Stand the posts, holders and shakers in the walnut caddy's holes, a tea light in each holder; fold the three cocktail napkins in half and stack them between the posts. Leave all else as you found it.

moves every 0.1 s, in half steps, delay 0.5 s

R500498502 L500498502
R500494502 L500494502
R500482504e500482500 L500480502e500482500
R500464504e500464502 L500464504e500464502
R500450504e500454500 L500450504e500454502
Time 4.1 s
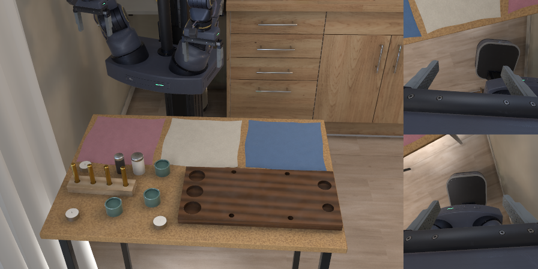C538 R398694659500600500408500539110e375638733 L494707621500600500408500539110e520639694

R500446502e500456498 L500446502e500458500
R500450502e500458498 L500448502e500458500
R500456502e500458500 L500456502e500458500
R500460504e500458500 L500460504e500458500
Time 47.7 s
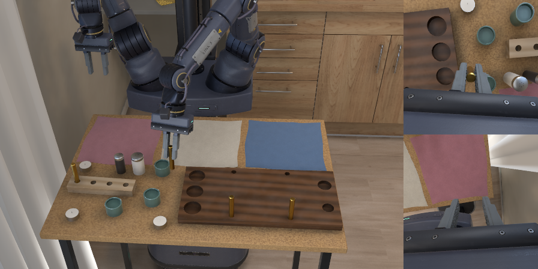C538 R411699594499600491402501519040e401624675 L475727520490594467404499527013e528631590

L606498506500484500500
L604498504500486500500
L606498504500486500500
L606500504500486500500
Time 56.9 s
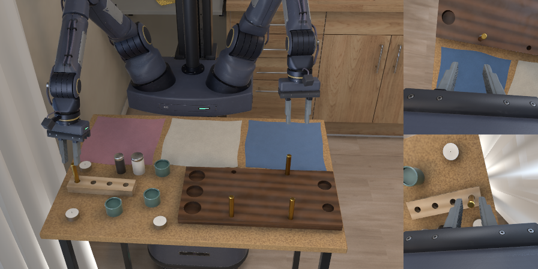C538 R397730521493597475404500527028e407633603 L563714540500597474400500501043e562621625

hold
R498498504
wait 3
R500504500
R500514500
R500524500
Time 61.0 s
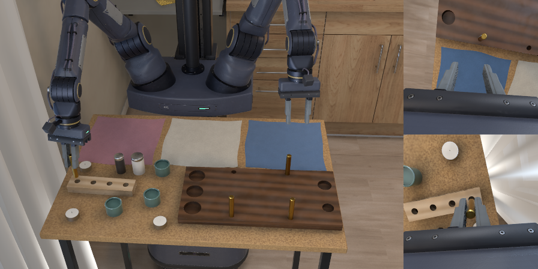C538 R398729521493597475404500526014e407633603 L563714540500597474400500501043e562621625

R602498506500482498500
R602498506500482498500
R604500508500482500500
R602500508500482500500
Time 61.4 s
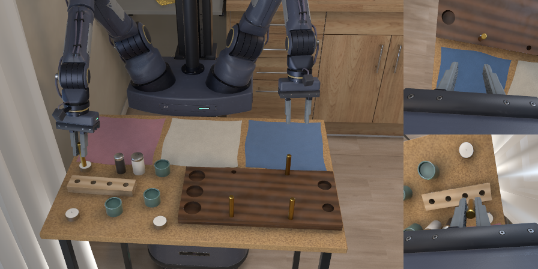C538 R411722521494596474402499520014e411630606 L563714540500597474400500501043e562621625

R604498506500482500500
R602498506500484500500
R604498506500482500500
R602498508500482500500
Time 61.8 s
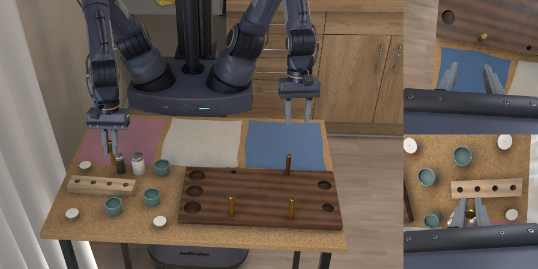C538 R433723522498597474400500507014e418629605 L563714540500597474400500501043e562621625

R604498508500482498500
R602498508500484498500
R600498506500484500500
R600498508498482500500
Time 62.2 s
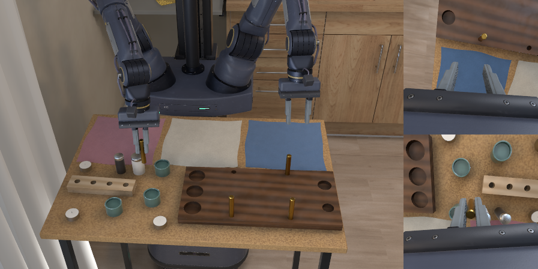C538 R458723523501597474400499492014e427629602 L563714540500597474400500501043e562621625

R600498508498482498500
R602498508500482498500 L498498504500502500500
R600498506500484500500
R596498506500484500500
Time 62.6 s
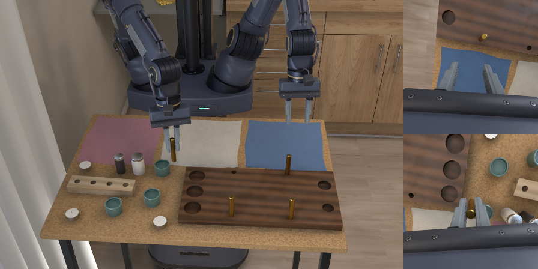C538 R480723524505597475402499480014e437632599 L563714540500597474400500501043e562621625

R586500506500484500500 L498498502
R566506506498488500500
R548512506498492498500
R530524504500494498500
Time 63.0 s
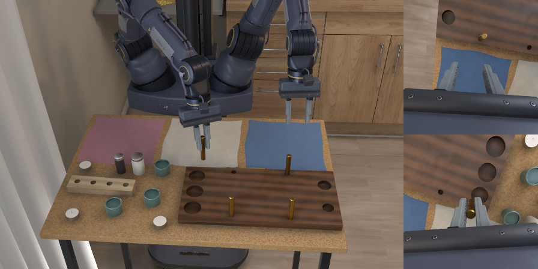C538 R499723525508597476405500469014e449636596 L563714540500597474400500502043e562621625

R512532502
R500530502
R496520502
R498508502
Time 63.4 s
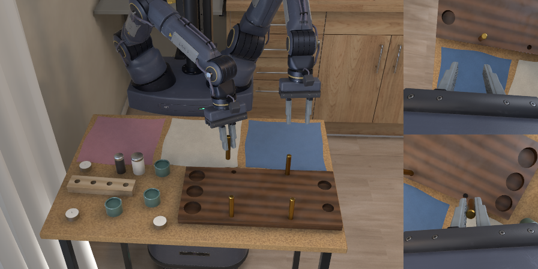C538 R515724526510597476408499460014e458642593 L563714540500597474400500502043e562621625

hold
hold
hold
hold
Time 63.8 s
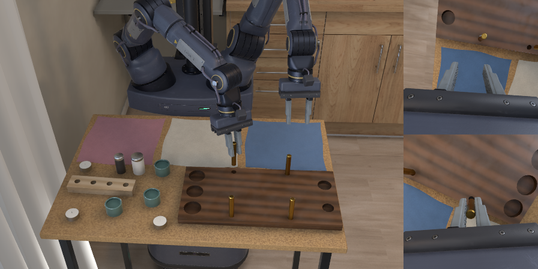C538 R516731526511597477409500459014e459644592 L563714540500597474400500502043e562621625

hold
R496498502
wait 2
R498496504
hold
R498498504
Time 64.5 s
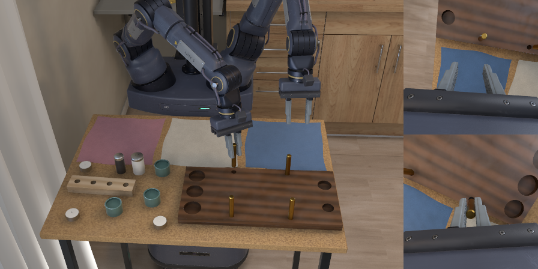C538 R516731526511597476409500459014e460645591 L563714540500597474400500502043e562621625

R498504502
R498510502
R498514502
R500516504
R500516504
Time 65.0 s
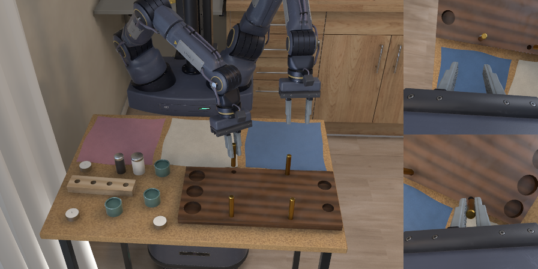C538 R516731526511597476409500459014e459644592 L563714540500597474400500502043e562621625

R498512502
R498504502
hold
hold
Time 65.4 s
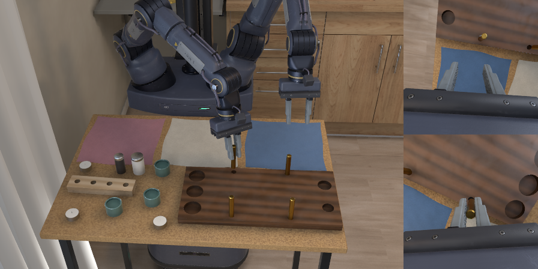C538 R516734526510597477409500459014e460646591 L563714540500597474400500502043e562621625

hold
hold
R498500502
R498502502
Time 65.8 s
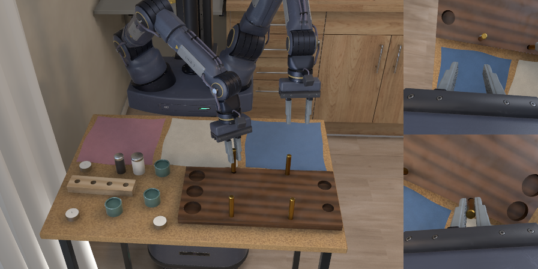C538 R517736526510597477409500459014e460646591 L563714540500597474400500502043e562621625

R498504502
R498504502
R498504502
R498502502
R498502502
R498504502
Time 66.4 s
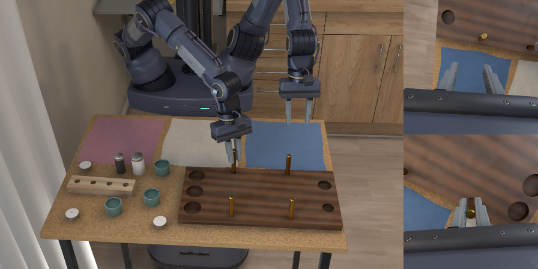C538 R517737526510597477409500459014e461647590 L563714540500597474400500502043e562621625

R498504502
R498504502
R498504502
R498504504
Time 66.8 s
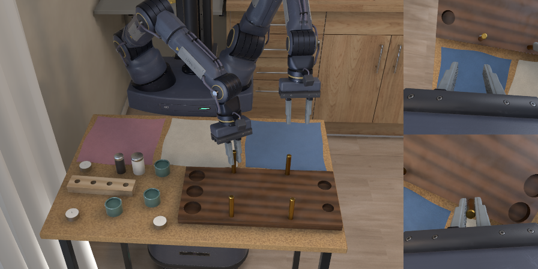C538 R517738526511597476409500459014e461647590 L563714540500597474400500502043e562621625

R498504502
R498504502
R498504502
R498506502
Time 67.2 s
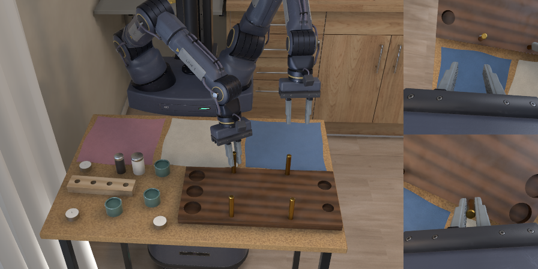C538 R517740526510597477409500459014e461648590 L563714540500597474400500502043e562621625

R498498502
hold
hold
hold
hold
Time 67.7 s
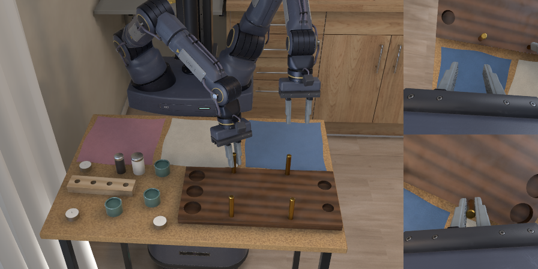C538 R517740526511597476409500459014e461648589 L563714540500597474400500502043e562621625

hold
R498498502500500500515
hold
hold
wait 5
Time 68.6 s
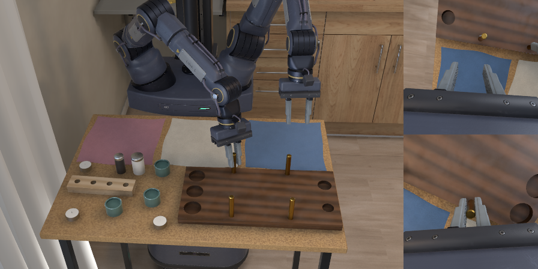C538 R517740526510597477409500459023e461648589 L563714540500597474400500502043e562621625

R498490504
R498480504
R500466502
R498452502
R496442502
R486440498500502500504
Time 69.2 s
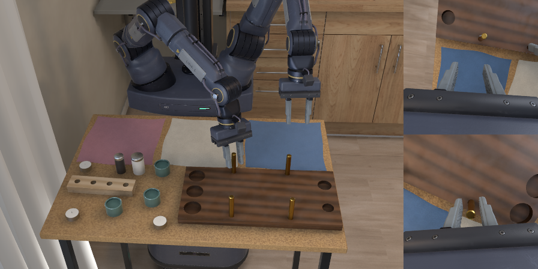C538 R517739526510597477409500459029e461648590 L563714540500597474400500502043e562621625

R456460488498506500500
R424484476498510500508
R406500470498514500500
R404504470498514500504
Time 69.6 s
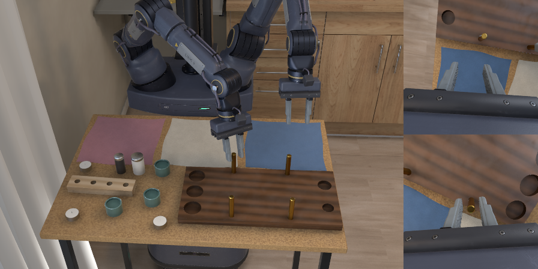C538 R516729526511597476409500459029e459644592 L563714540500597474400500502043e562621625

R402506470498514500500
R402506470498514500505
R402506470498514500500
R404506468498514500504
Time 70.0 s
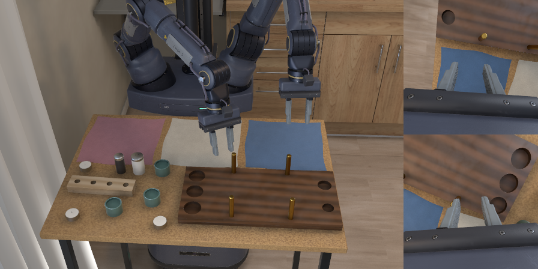C538 R503726521509596475406500465037e452640593 L563714540500597474400500502043e562621625

R404506470500514500500
R404506470498512500504
R402506470498512500500
R404506470498514500504
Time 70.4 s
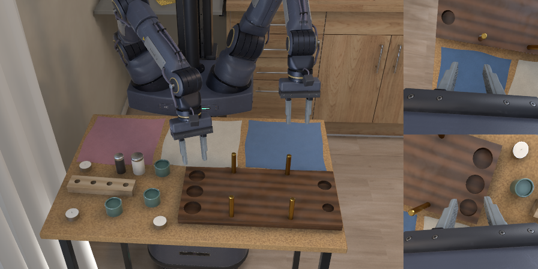C538 R482727514506596472403499475045e442639592 L563714540500597474400500502043e562621625

R404506470498514498500
R404506470498514498504
R406506470498514500500
R410506472498512500503
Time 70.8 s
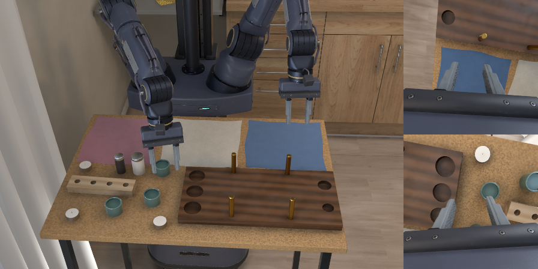C538 R462729507504596471401499485053e432639590 L563714540500597474400500502043e562621625

R424512478498510500500
R442518482498508500500
R466530490
R486536498
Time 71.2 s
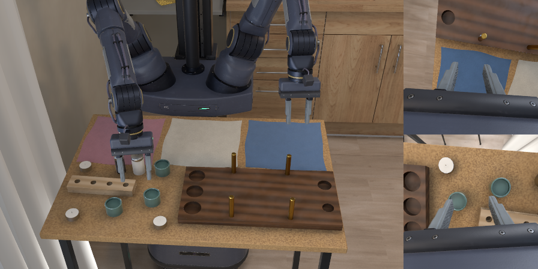C538 R439731500501595470400500496065e424642588 L563714540500597474400500502043e562621625

R498532502500502500500
R500522502
hold
hold
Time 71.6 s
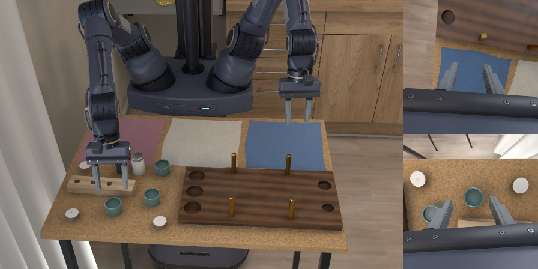C538 R429735496500595469400500501064e419646585 L563714540500597474400500502043e562621625

hold
R500504502
R500512502
R498522500
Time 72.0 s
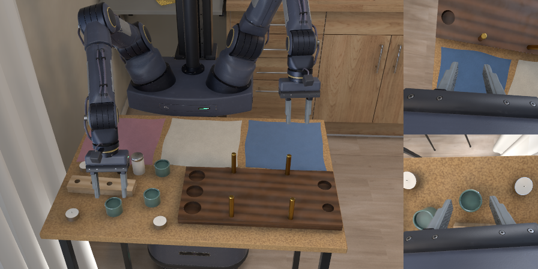C538 R428740496500595469400500502064e419649584 L563714540500597474400500502043e562621625

R498528500498498500497
R500532500
R500530500
R500522500
R500512500
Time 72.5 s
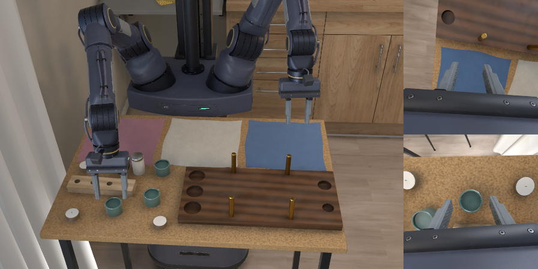C538 R428743496500595469400500502064e420650583 L563714540500597474400500502043e562621625

R500506502
hold
hold
R498498502500500500494
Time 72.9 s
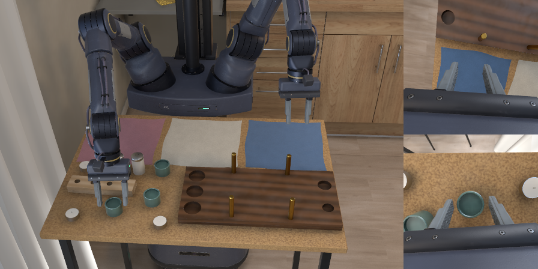C538 R428749495500595468400500501061e420653581 L563714540500597474400500502043e562621625

hold
hold
hold
R500498502500500500494
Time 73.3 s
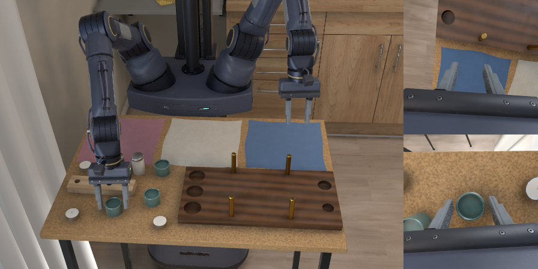C538 R428750495500595468400500501061e420653580 L563714540500597474400500502043e562621625

hold
R500498502500500500494
hold
hold
hold
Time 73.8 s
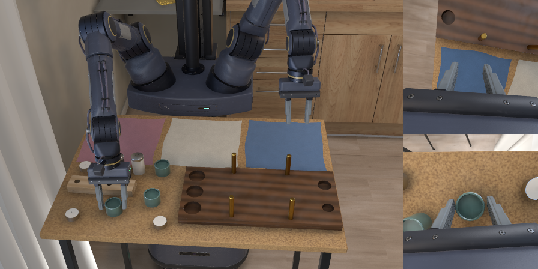C538 R428750495500595469400500501049e420653580 L563714540500597474400500502043e562621625

R500498502500500500494
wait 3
R498490502
R498480502
R500464502
R500452502
R502438502
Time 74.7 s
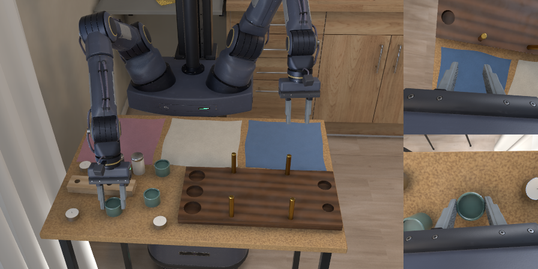C538 R429750495500595469400500501047e420653580 L563714540500597474400500502043e562621625

R512432502
R544446498500496500500
R576468496500494500500
R594488496500492500500
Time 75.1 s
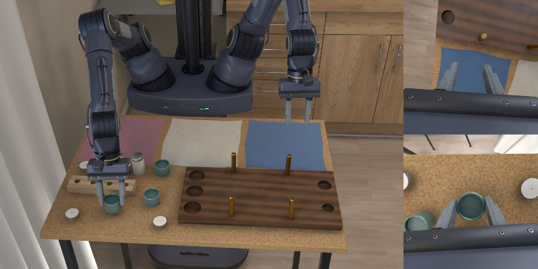C538 R428742495500595469400500501047e420651582 L563714540500597474400500502043e562621625

R600494494500490500500
R600498494500490500500
R598498494500492500500
R598498496500492500500
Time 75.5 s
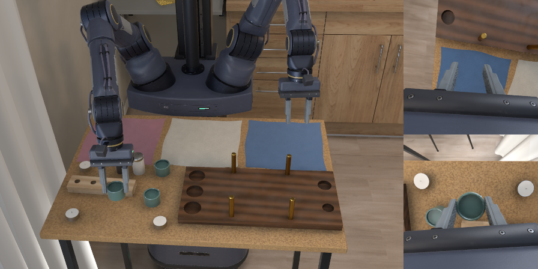C538 R437733495500595469400500498047e424647584 L563714540500597474400500501043e562621625

R594498494498492500500
R588498496498492498500
R576498496500492498500
R562500498500494500500
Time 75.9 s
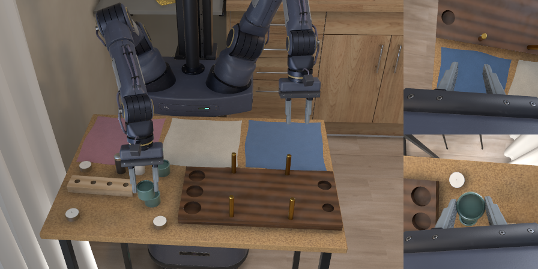C538 R462733493502595469400500491047e435650581 L563714540500597474400500502043e562621625

R546504498500496500500
R524508500
R506512502
hold
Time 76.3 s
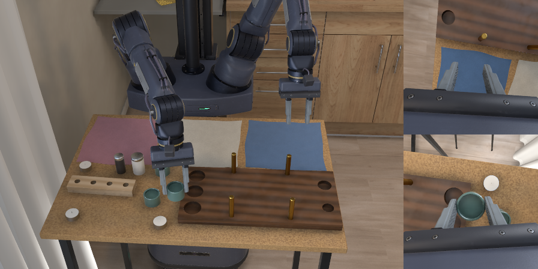C538 R478733491504595469401500486047e446656579 L563714540500597474400500502043e562621625

hold
hold
R500504504
R500512502
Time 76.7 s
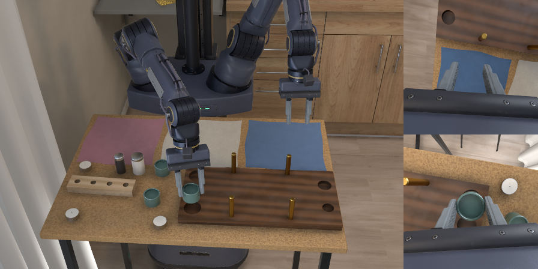C538 R485735491505595470401500484047e450659578 L563714540500597474400500502043e562621625

R498518502
R498520502
R498522504
R498520502
R498516502
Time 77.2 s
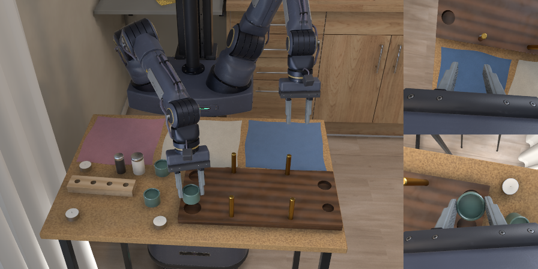C538 R485736491505595470401500484047e450660578 L563714540500597474400500502043e562621625

R498512502
hold
hold
hold
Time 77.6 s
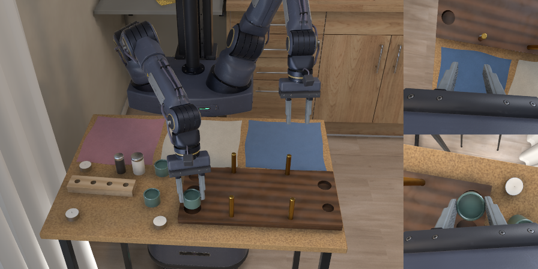C538 R485742491505595470401500484047e451662577 L563714540500597474400500502043e562621625

hold
hold
R500498502
R500502502
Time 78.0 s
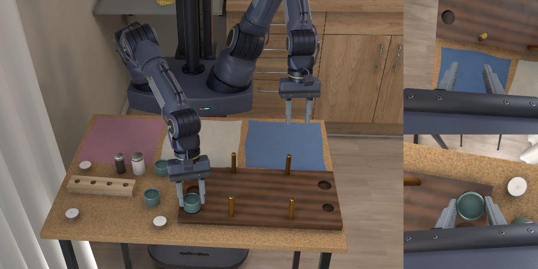C538 R485744491505595470401500484047e451663576 L563714540500597474400500502043e562621625

R500504502
R498504502
R496504502
R498504504
R498504504
R498504502
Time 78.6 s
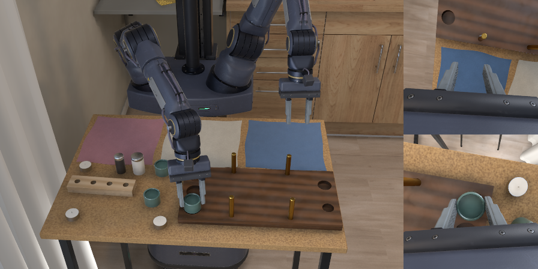C538 R485744491505595470401500484047e451663576 L563714540500597474400500502043e562621625

R498506502
R498504502
R498504504
R498504504
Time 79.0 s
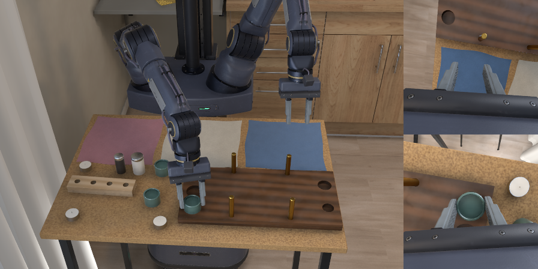C538 R485746491505595470401500484047e451664576 L563714540500597474400500502043e562621625

R498506502
R498508502
R498498502500500500500
hold
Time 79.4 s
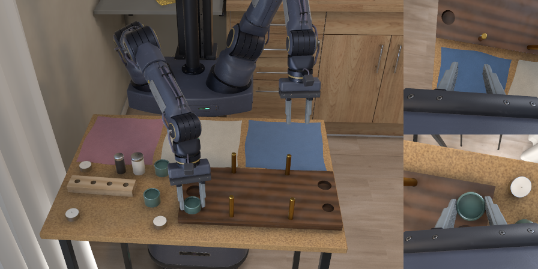C538 R485747491505595470401500484047e451664576 L563714540500597474400500502043e562621625

hold
hold
hold
hold
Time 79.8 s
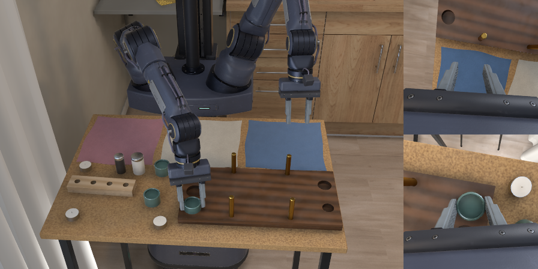C538 R485747491505595469401500484047e451664576 L563714540500597474400500502043e562621625

R498498502500500500515
hold
hold
hold
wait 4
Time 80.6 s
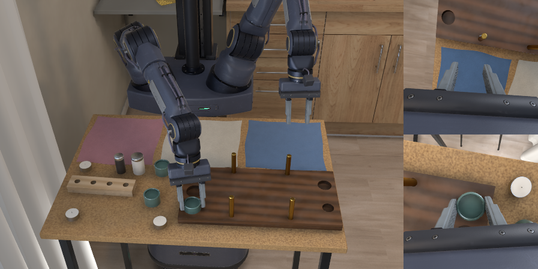C538 R485747491505595469401500484048e451664576 L563714540500597474400500502043e562621625

R498490504
R498478504
R498462502
R494452504
R472456514
R444470528500502500500
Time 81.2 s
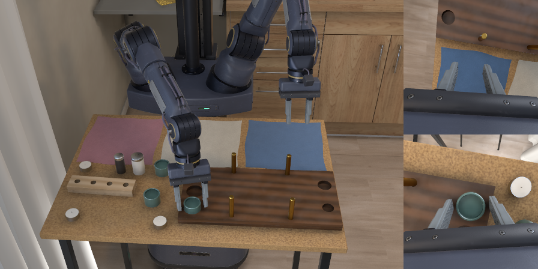C538 R485746491505595469401500484062e451664576 L563714540500597474400500502043e562621625

R418484536500504500500
R410494540500504500500
R410500540502504500500
R422500538502504500500
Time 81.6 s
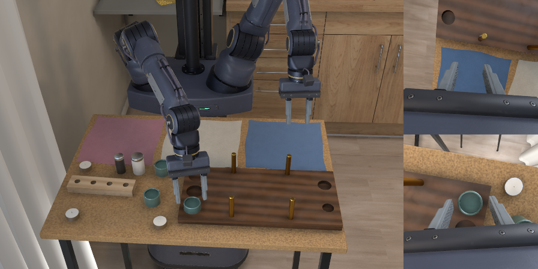C538 R481738492505595469401500484062e449659578 L563714540500597474400500502043e562621625

R438504530500504500500
R454510522
R476514512
R490516506
